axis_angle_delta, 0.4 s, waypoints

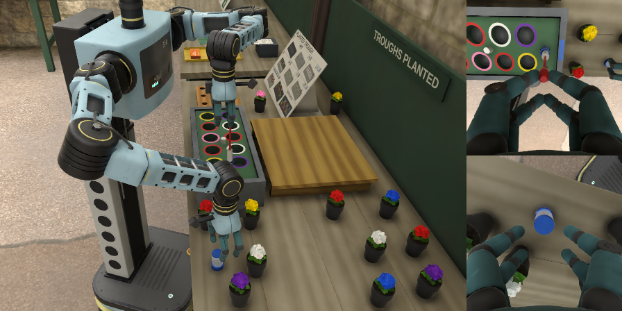R 425 -329 74, 0 0 -100, -63 78 0, 48, tips 19 -33 131, 19 32 131, -19 32 131, -19 -32 131. L 341 -73 288, 0 1 -100, 40 -92 -1, 8, tips 18 11 131, 19 -12 131, -19 -6 130, -19 6 130. Base. Camera 620 -992 862, -21 78 -59, 96 28 2

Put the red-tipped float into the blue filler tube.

right position: 0.0 0.0 0.0; gripper: 4.9; thumb: 0.0 0.0 0.0; index: 0.0 0.1 0.1; middle: 0.0 0.1 0.1; ring: 0.0 -0.1 0.1
left position: -0.1 0.0 -5.8; rotation: 0.98 0.17 0.00 0.9; gripper: 0.0; thumb: 0.0 -0.8 -0.3; index: 0.0 1.4 -0.6; middle: 0.0 1.0 -0.4; ring: 0.0 -1.0 -0.5
base: 0.0 0.0 0.0
